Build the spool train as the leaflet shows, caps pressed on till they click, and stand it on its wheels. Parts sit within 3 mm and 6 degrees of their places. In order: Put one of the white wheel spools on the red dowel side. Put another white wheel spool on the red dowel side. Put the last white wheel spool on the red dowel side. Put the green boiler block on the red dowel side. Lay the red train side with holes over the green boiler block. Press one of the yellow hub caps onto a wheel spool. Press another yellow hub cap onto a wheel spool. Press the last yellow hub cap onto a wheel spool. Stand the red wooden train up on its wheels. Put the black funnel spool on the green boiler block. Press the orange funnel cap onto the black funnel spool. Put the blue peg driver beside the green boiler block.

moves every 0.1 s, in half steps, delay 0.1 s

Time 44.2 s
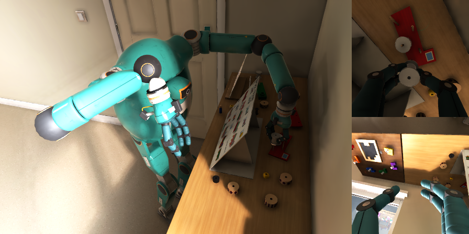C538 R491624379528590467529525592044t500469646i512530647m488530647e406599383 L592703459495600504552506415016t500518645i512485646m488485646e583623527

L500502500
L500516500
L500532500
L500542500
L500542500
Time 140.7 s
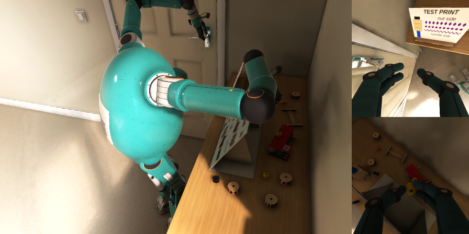C538 R586660472545588514537496407015t500483645i512513646m488517647e545605392 L524640622535590526489531406027t500522646i512478646m488478646e431583622

R516598454490502517500
R517600464487504534500
R516600474484502546500
R510598483485502547500
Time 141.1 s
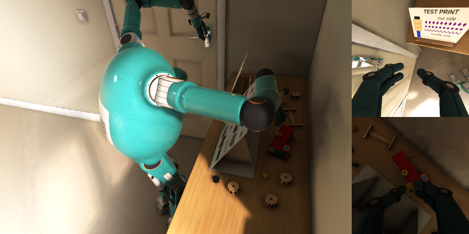C538 R590681462528596505537494407015t500483645i512513646m488517647e545610390 L524640622535590526489532406027t500522646i512478646m488478646e431583622

R506590490490502540500
R504570493493502526500
R502552497494500513500
R501530498498500503500
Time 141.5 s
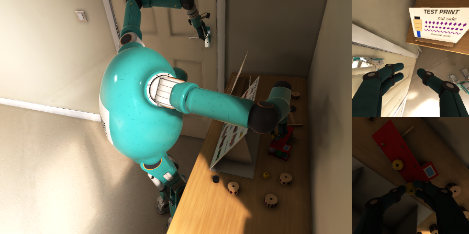C538 R591699460502600498537498407015t500483645i512513646m488517647e552621399 L525640622535590526489532406027t500522646i512478646m488478646e431583622

R500514500
R500504500500500500500
hold
hold
